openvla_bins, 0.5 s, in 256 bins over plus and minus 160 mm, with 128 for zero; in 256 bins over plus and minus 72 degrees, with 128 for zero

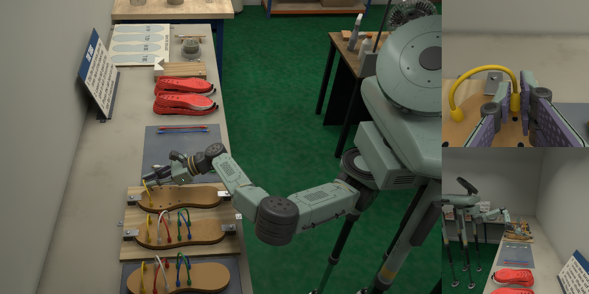R -234 116 1295, -92 34 21, -9 -67 73, 10. Base. Camera 1027, 3 -75 -66

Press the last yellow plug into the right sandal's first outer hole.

131 132 132 127 128 128 0 128 128 128
